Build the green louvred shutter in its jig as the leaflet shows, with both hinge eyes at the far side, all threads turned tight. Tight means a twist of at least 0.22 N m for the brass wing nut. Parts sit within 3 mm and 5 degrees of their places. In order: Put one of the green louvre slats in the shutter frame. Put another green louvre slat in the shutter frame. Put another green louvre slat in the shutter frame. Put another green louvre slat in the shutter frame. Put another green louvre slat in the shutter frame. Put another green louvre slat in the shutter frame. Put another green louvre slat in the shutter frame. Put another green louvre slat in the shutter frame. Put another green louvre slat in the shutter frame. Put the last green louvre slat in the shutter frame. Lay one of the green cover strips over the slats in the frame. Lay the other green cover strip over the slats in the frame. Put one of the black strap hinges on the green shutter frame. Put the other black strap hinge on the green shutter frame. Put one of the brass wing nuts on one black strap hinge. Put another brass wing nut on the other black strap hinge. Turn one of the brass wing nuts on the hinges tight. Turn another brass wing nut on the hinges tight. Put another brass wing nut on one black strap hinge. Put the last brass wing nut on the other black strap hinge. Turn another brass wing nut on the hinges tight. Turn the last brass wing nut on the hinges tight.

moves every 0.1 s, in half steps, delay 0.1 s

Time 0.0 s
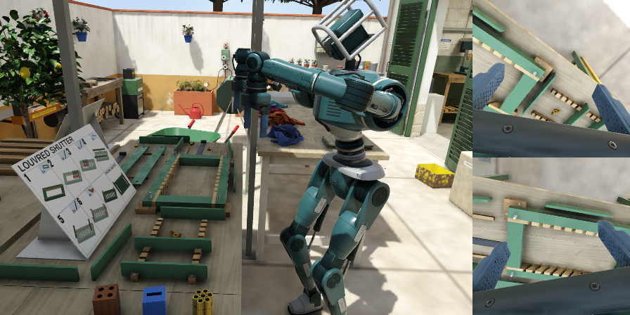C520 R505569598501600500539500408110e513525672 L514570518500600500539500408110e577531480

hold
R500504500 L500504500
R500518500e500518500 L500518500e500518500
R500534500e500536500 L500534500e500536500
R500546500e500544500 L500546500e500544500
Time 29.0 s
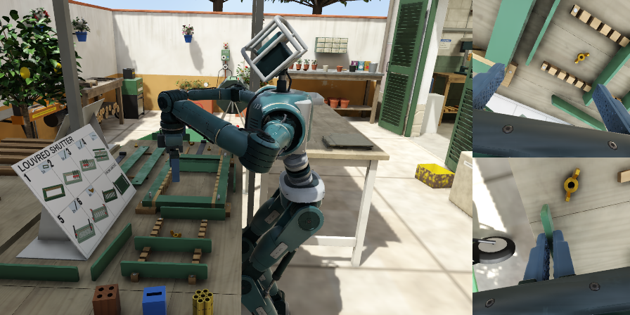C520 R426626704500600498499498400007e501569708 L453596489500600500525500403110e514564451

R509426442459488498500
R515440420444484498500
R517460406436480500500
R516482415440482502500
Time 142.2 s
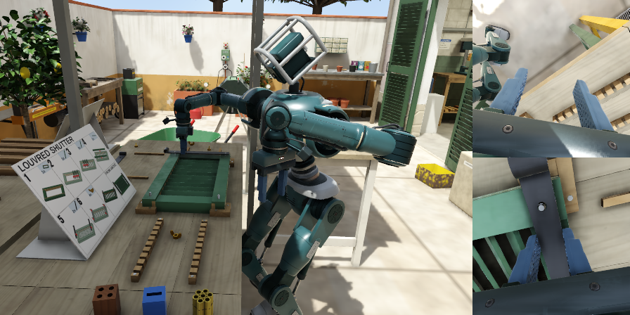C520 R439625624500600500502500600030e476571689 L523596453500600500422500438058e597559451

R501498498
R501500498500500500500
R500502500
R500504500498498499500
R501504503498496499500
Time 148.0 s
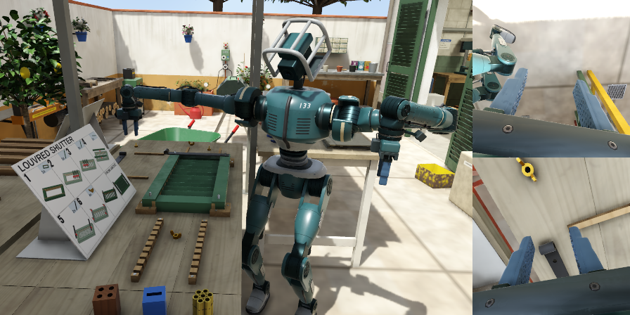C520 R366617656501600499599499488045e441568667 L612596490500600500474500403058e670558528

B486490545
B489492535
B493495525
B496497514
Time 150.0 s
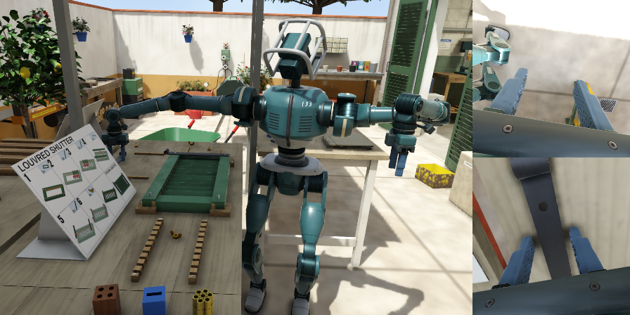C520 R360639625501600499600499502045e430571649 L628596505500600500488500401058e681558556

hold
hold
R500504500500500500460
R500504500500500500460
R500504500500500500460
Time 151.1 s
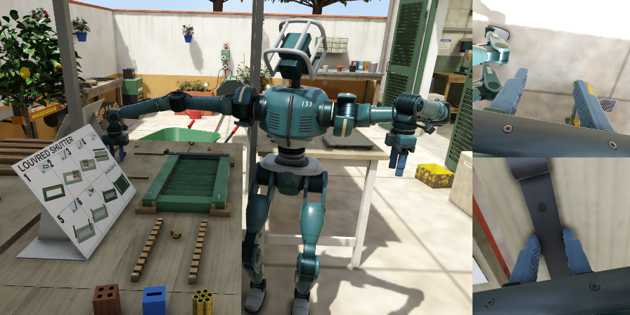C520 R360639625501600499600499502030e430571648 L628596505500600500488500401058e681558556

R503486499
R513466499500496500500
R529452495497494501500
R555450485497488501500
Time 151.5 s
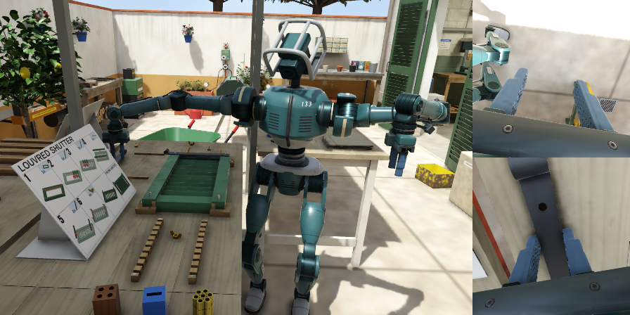C520 R361636625501600500600499503030e431570651 L627596505500600500488500401058e681558556

R578454471498480499500
R588464451498472499500e524494551
R591474432499466497500e517500530
R589482419499464497500e505498508
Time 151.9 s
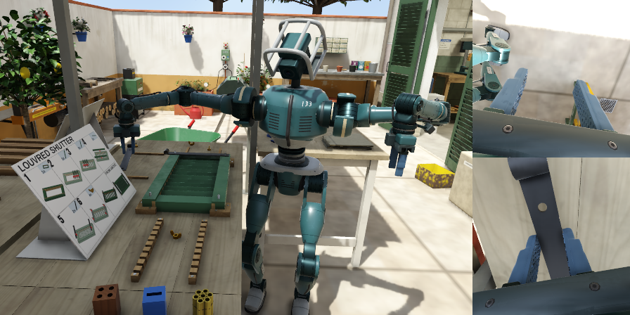C520 R379626617500600500598500521030e437567664 L628596505500600500488500401058e681558556

R586484413498464496500e495502492
R583486406498462496500
R578488403498462499500
R577490402498462499500
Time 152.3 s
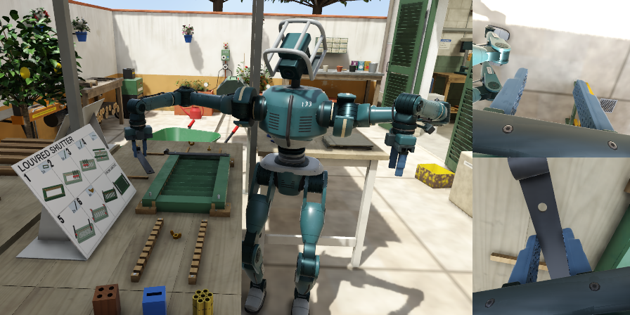C520 R397623598501600500588499548030e436567663 L628596505500600500488500401058e681558556

R573490400498462496500
R571492400498462496500
R570492397498462499500
R565492397498462499500
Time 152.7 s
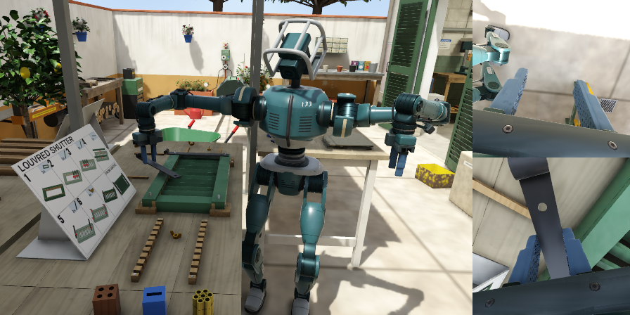C520 R413621576502600500570499571030e431569651 L628596505500600500488500401058e681558556

R562492395498462499500
R559494396498462499500
R559494393497462498500e495502400
R554494392497464498500
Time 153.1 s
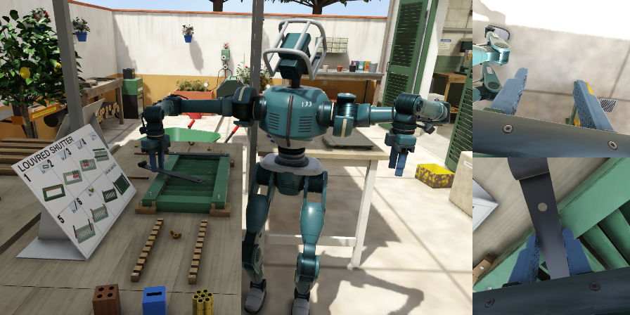C520 R426620552502600501546499589030e427572630 L628596505500600500488500401058e681558556

R550494392498464499500
R545496389498464499500
R537496386498464499500
R522496391498468499500
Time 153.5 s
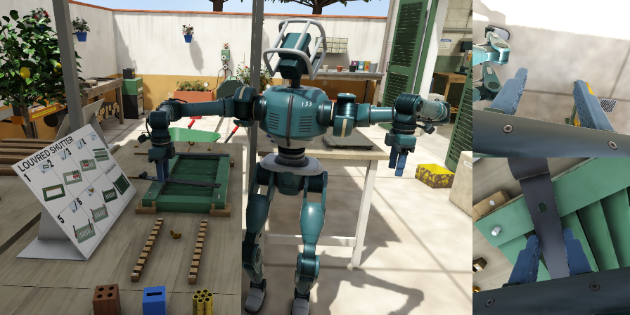C520 R437619528503600501520499598030e430572605 L628596505500600500488500401058e681558556

R507496400496474500500
R493496425497482501500
R490498453498490499500
R491498477498496499500
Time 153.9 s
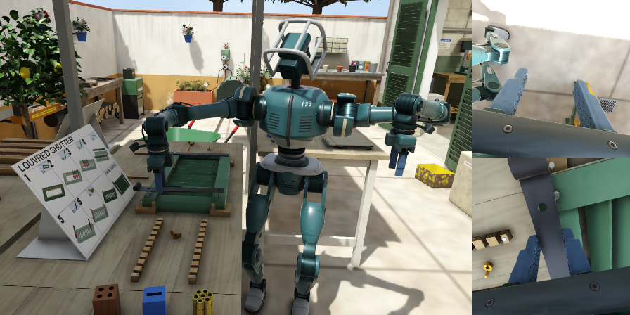C520 R438619508504600501502499600030e439572584 L628596505500600500488500401058e681558556

R494498494
hold
hold
R500500507
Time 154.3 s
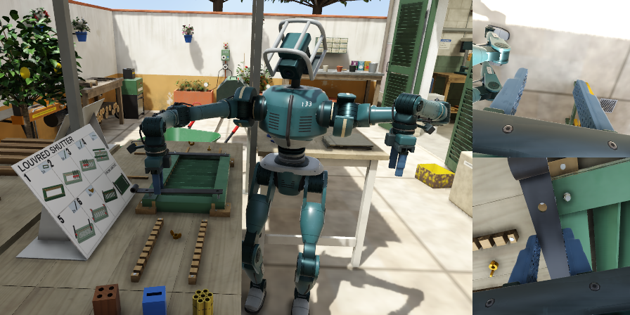C520 R437619507504600500501500600030e441572581 L628596505500600500488500401058e681558556

R499504516499500497500
R500508526500498496500e482498529
R503510533e480498532
R502510527e484504525
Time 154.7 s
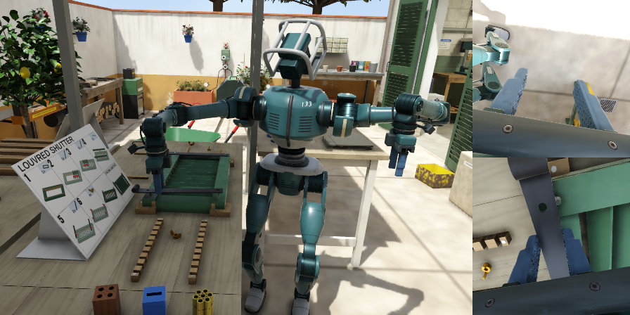C520 R437620510505600500500500600030e439572585 L628596505500600500488500401058e681558556

R500512519
R499514509
R502510501499498497500
hold
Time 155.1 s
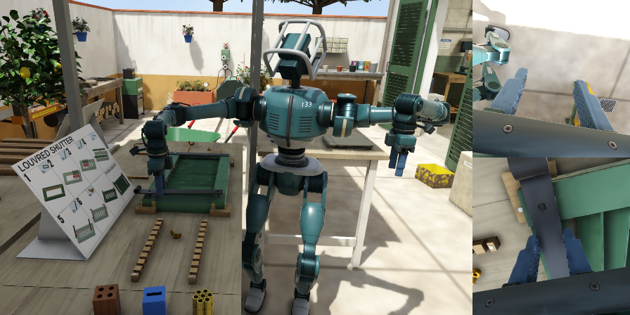C520 R437623514505600500500500600030e436574589 L628596505500600500488500401058e681558556

R500504500
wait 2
R500500500501500498500
R500498500
hold
R501498498
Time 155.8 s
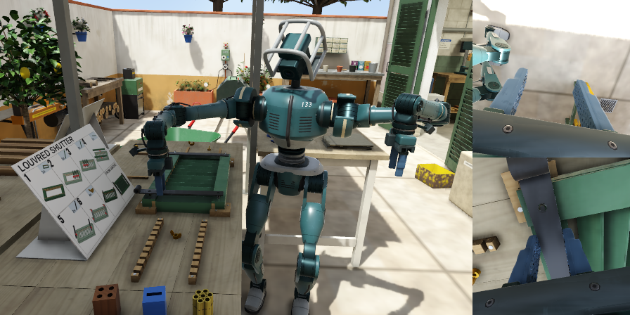C520 R437624514505600500499500600030e436574589 L628596505500600500488500401058e681558556

hold
R503498499
R503498502
R501498506
R498496503
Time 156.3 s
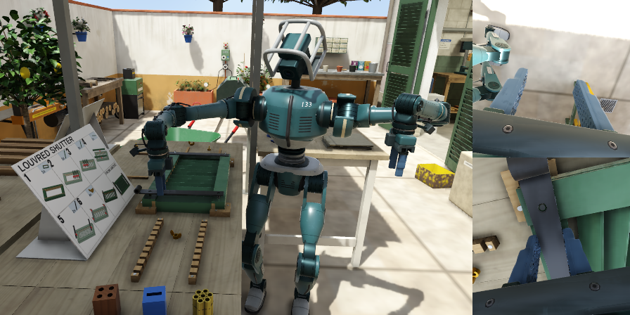C520 R437624514505600500499500600030e436574589 L628596505500600500488500401058e681558556

R494496501
R497498498
R499498494
R502498494
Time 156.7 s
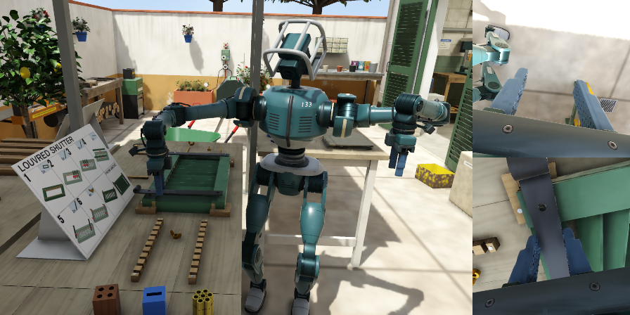C520 R437624514506600500499500600030e436574589 L628596505500600500488500401058e681558556

R503498495
R506498499
R506498502
R505498503
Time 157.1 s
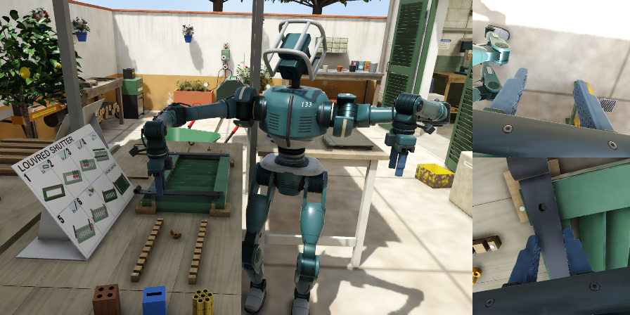C520 R437624513505600500499500600030e437574588 L628596505500600500488500401058e681558556

R504498505
R501498506
R497498505
R497500501
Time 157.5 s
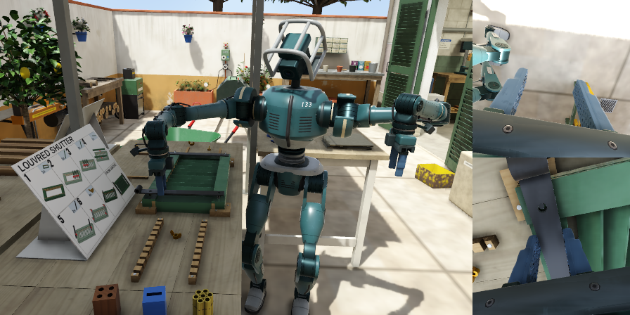C520 R438624514505600500499500600030e436574589 L628596505500600500488500401058e681558556

R498504499
R498504499
hold
hold
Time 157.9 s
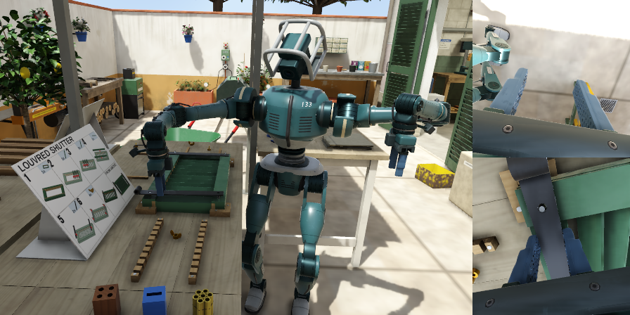C520 R437624514507600500499500600030e436574589 L628596505500600500488500401058e681558556

hold
R498500499500500504500
R498502499500500507500
R500502500500502507500
hold
R499500497500502504500
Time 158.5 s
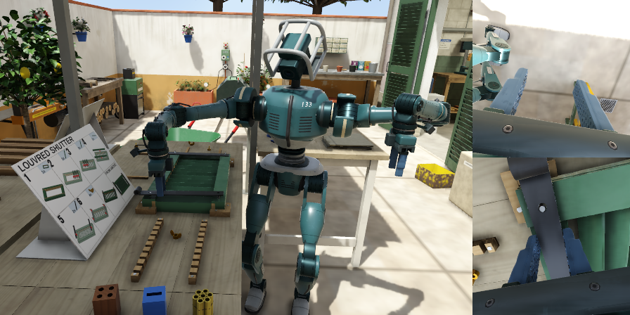C520 R437625514504600500499500600030e436574589 L628596505500600500488500401058e681558556

hold
R499500497501504503500
hold
R500500500501504503500
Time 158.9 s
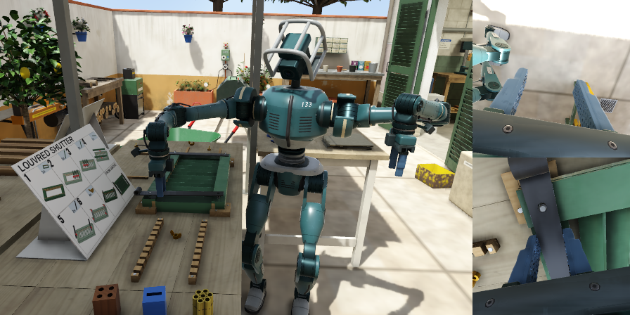C520 R437625514502600500501500600030e436574589 L628596505500600500488500401058e681558556

R500498500
hold
hold
R500500500
R500502500498500499500
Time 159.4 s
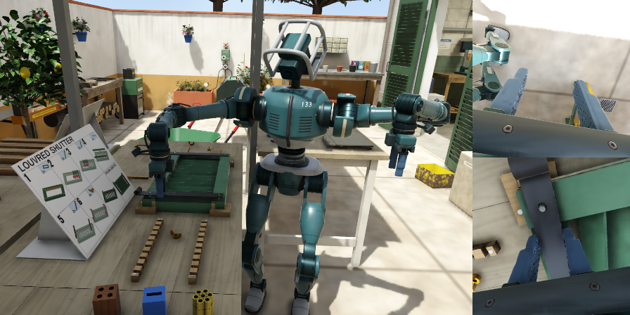C520 R437625514501600501502499600030e437574588 L628596505500600500488500401058e681558556

R500504500
R499506502500496500500
R501506503500494500500
R501502503500496500500
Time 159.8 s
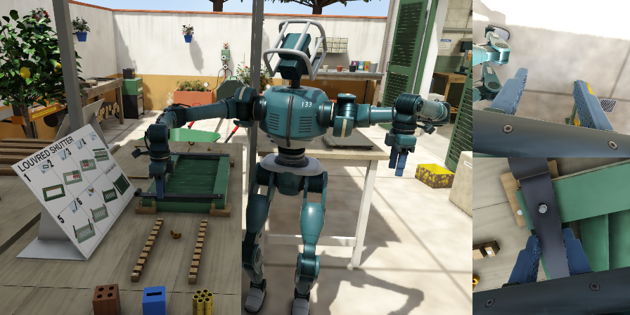C520 R437626514501600500501500600030e436575589 L628596505500600500488500401058e681558556

R501500503500494500500
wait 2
R500502504502494501515
hold
R501502503
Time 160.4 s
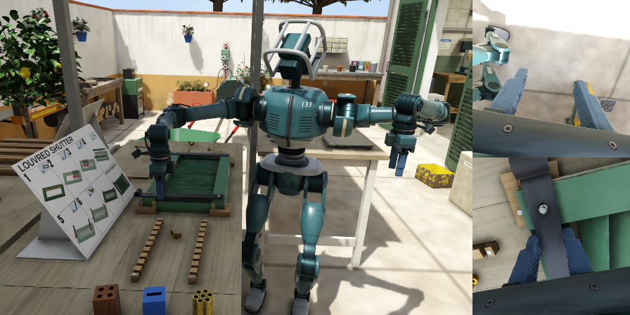C520 R437627514501600499500501600031e436575589 L628596505500600500488500401058e681558556

hold
R500500500 L503500499500498500472
R500492500 L513500501500492500500
R500480500 L531500503500484500500
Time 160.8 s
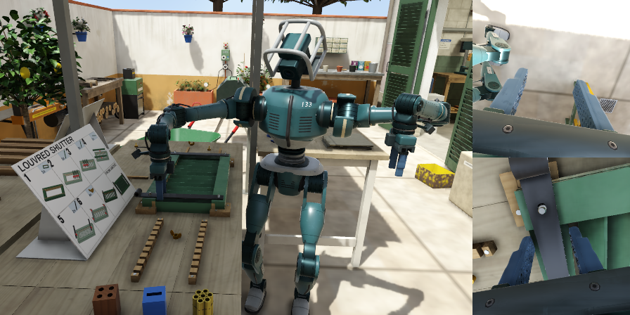C520 R437627514500600500498500600045e436575589 L628596505500600500489500401058e681558556

R503460502 L562502506500468500500
R508442510 L590504507500454500500
R517426525500502500500 L608508509500444500500
R530422543 L617512510500438500500
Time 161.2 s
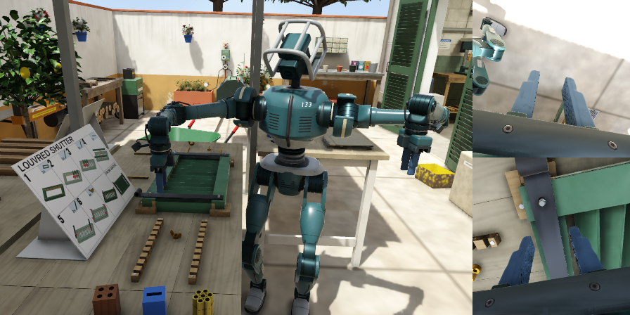C520 R438619515500600500498500600045e436572590 L641596506500600500512500401030e685564563

R543430563500504500500e479476544 L618516511500438500500
R556440580e477476554 L616524512501438498500
R564456590501504498500 L600532511499448497500
R565470596502506497500 L579536505499458497500e503532528
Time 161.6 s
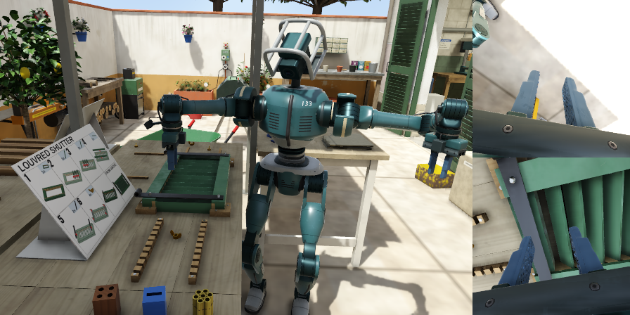C520 R447603528499600499500501600045e431567600 L667600508499600500557500418030e689574574

R568476598 L550528503501472498500
R570482599503504499500 L525518502500486500500
R566488597503506499500 L510510499
R562492589 L503502499
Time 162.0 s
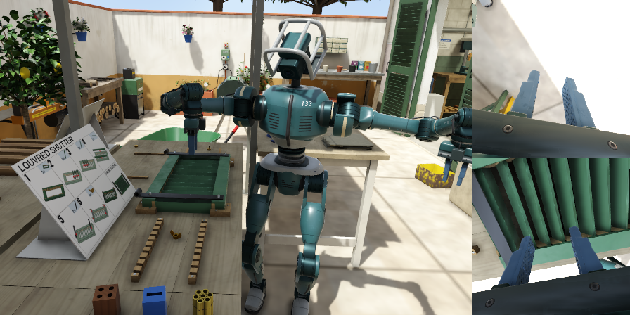C520 R460597547499600499503501600045e428566612 L679605509500600500573500432030e690579579

R549496569502502497500
R534498548501502498500
R517500525501502498500
hold
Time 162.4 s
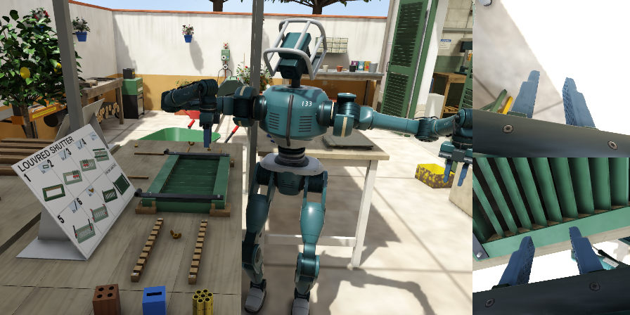C520 R473596565499600499506501600045e427566619 L679606509500600500574500433030e690579579

R502502501
hold
hold
hold
B500501498
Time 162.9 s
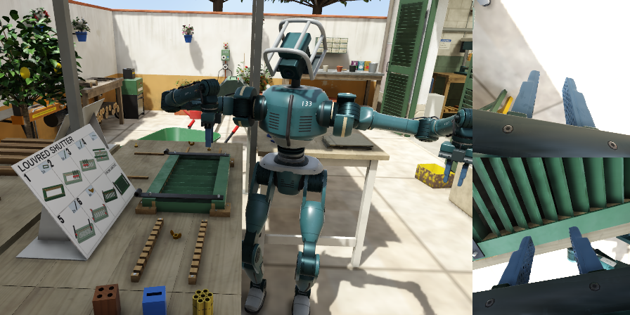C520 R473596566500600500506500600045e427566620 L679606509500600500574500433030e690579579

B500503493
B500505486
B500508479
B499512472
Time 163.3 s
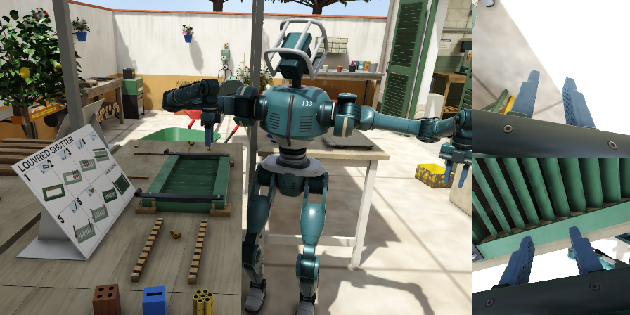C520 R473596568500600500509500600045e428566622 L677606505500600500572500430030e690579576

B499515465
B499517459
B500519453
B500521447
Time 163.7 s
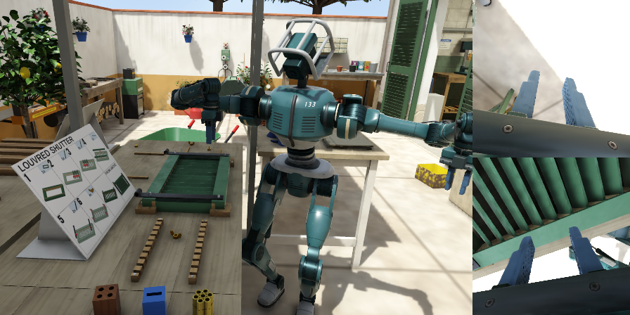C520 R474596576500600500519500598045e435566635 L671606494500600500565500424030e690579561

B500523441
B499526436
B499528432
B500529428
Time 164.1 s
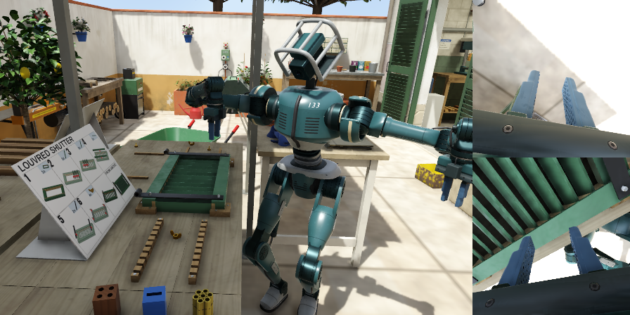C520 R478596591500600500538500592045e449566654 L654606470500600500548500412030e687579536

B500530425
B500531423
B500532421
B500532420
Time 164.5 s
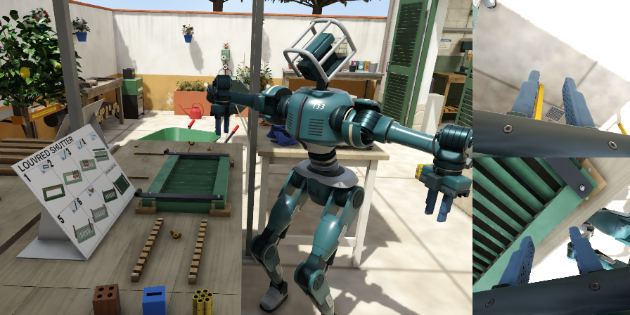C520 R486596608500600500559500581045e472566675 L629606449500600500526500403030e677579506

B500533418
B500533418
B500533418
B500533419
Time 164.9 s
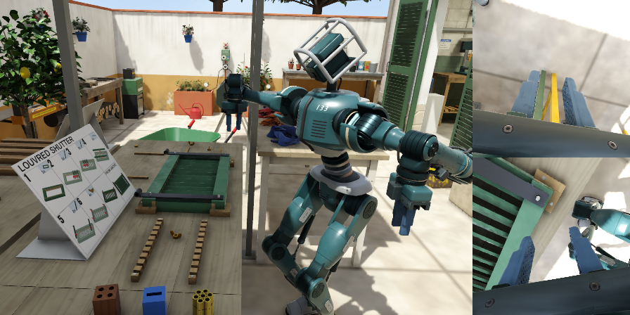C520 R497596621500600500575500566045e502566691 L601606434500600500504500400030e658579476

B500532421
B500531423
B500529427
B500528431
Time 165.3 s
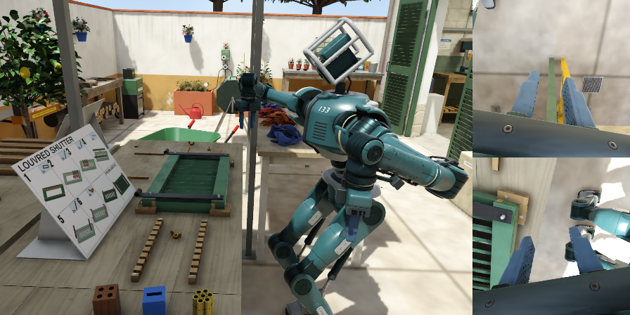C520 R514596633500600500590500543045e535566699 L564606426500600500477500403030e633579452

B500526435
B500524439
B499522445
B499520450
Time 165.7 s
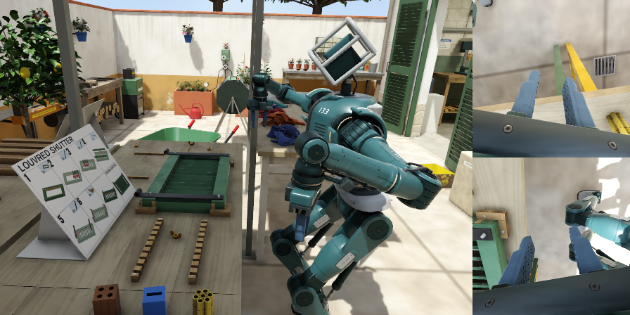C520 R526596639500600500596500526045e562566700 L539606425500600500460500408030e608579438

B499518456
B500515463
B500513469
B500510475
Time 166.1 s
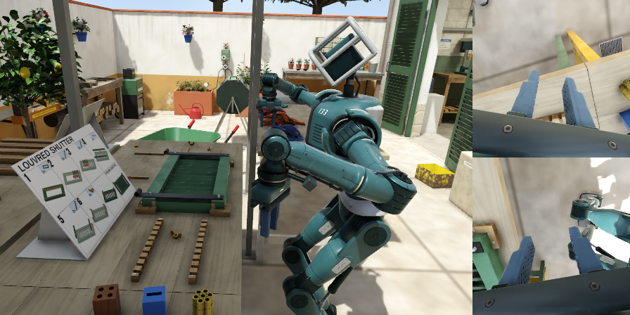C520 R537596642500600500599500512045e580566697 L518606429500600500447500415030e590579431

B499507482
B499504490
B500501496
B502500495
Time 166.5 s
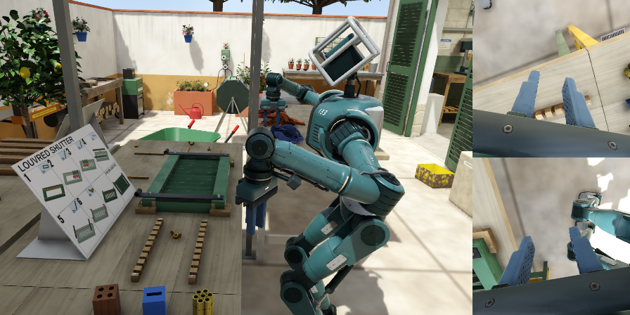C520 R541596642500600500600500507045e588566695 L512606430500600500443500418030e582579429

B505500489
B508500481
B511500474
B514500467
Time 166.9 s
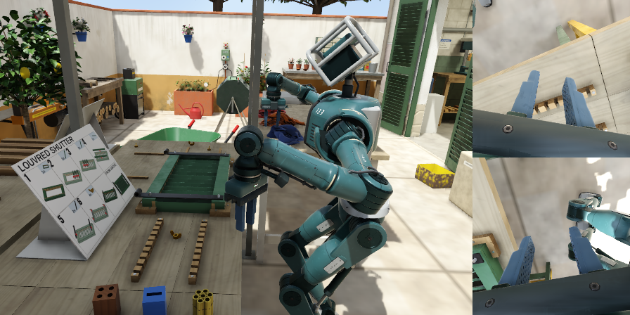C520 R542596645500600500600500504045e590566696 L506606434500600500440500420030e576579431

B517500460
B519499454
B521499448
B523499443
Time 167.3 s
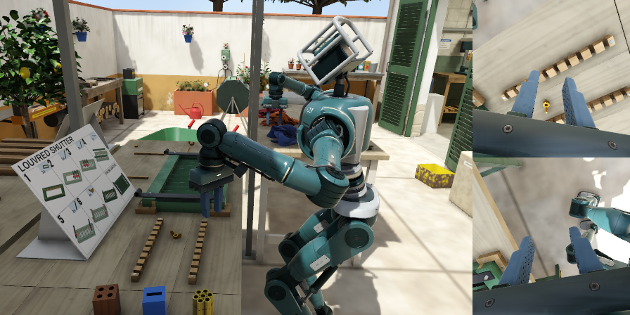C520 R546596655500600500599500490045e600566699 L481606451500600500429500429030e553579437

B526499439
B528499434
B529498429
B531498425
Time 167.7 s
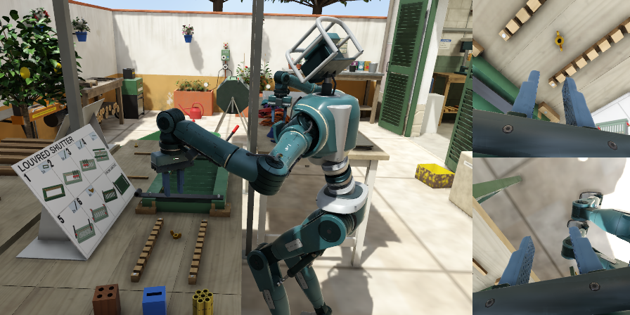C520 R554596668500600500596500470045e615566700 L450606481500600500417500444030e520579452

B532498423
B533498421
B534498419
B534498418
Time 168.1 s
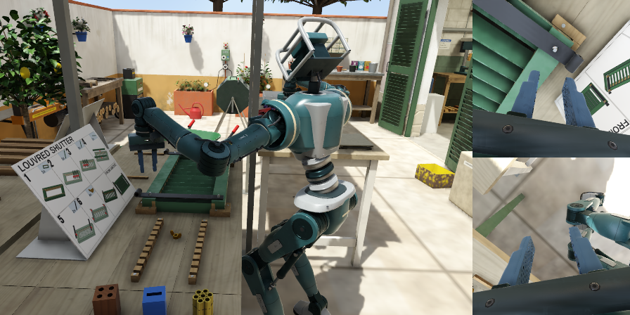C520 R567596682500600500586500448045e634566699 L422606525500600500406500466030e483579479

B534498417
B534497418
B534497419
B533498420
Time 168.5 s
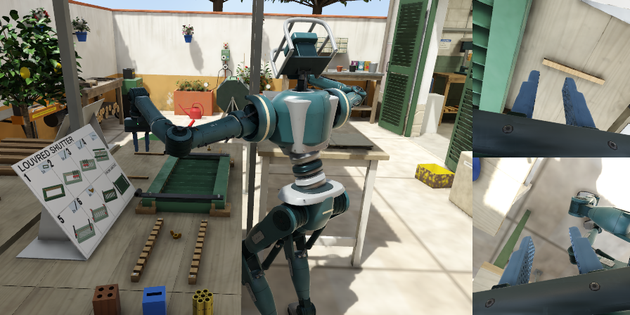C520 R585596692500600500570500428045e653566692 L404606577500600500400500490030e452579518

B532498422
B531498426
B529499429
B528499432
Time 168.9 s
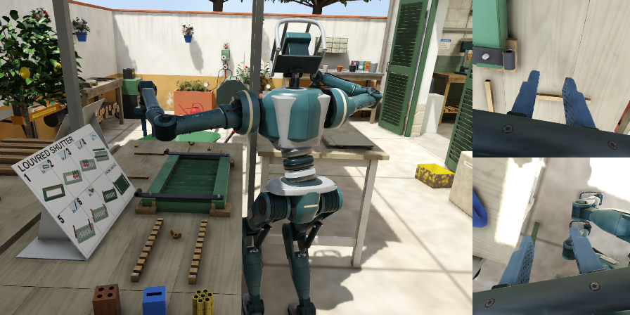C520 R602596698500600500551500414045e669566681 L400606629500600500401500514030e432579560

B526499437
B524499442
B522499447
B520499453
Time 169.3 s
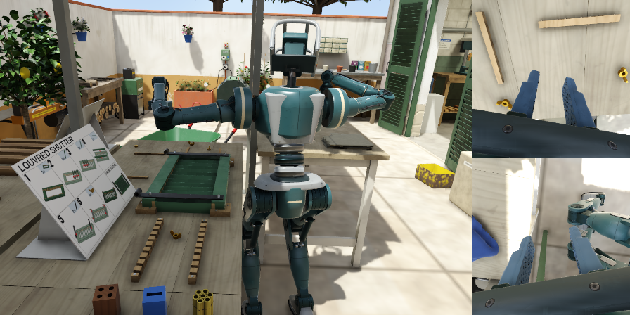C520 R618596699500600500534500406045e680566669 L406606670500600500406500533030e424579598

B517499460
B514500466
B511500472
B509500479
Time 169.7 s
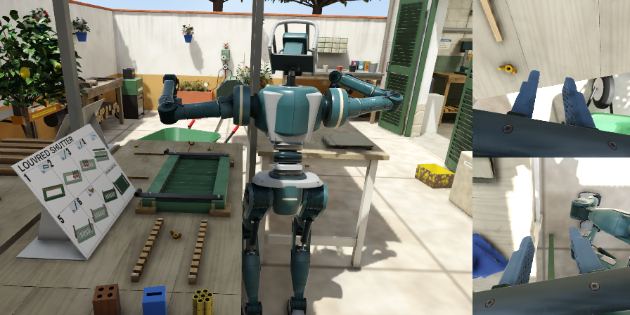C520 R627596698500600500522500403045e686566661 L413606694500600500410500544030e423579623

B506500486
hold
hold
hold
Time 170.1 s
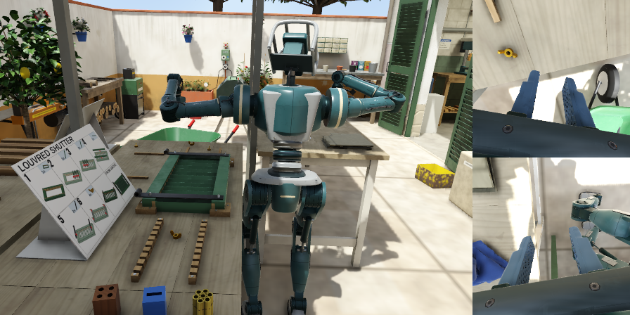C520 R630596698500600500519500402045e688566657 L416606701500600500412500547030e423579632

hold
hold
hold
L486500496500494500500
L469502490500486500500
